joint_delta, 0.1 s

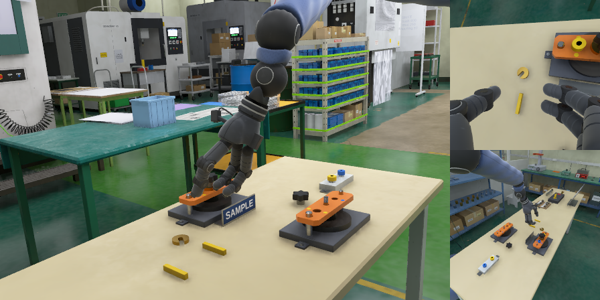R joints 107 30 -119 103 -53 -17 -76, 904 -113 118, 49 7 -87, -47 -82 -33, 69, tips 0 -53 176, 15 38 167, -15 38 167. Torso joints 682. Base. Camera 833 729 417, 5 -97 -25, -100 -3 -6

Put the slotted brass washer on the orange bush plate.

R467448524357442641584487t500512490i500497494m500497494 B500500500
